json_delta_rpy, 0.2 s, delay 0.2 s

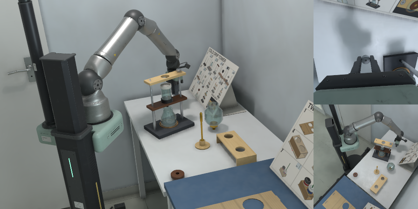R 615 -154 102, 1 0 -100, -61 -79 -1, 26. Base. Camera -1237 -926 954, 82 40 -41, 40 -91 -9

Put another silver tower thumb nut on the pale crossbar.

{"arm": {"position": {"x": -32.1, "y": 17.7, "z": 30.2}, "rotation": {"roll": 0.1, "pitch": 0.2, "yaw": 10.6}, "grip": 0.11}}
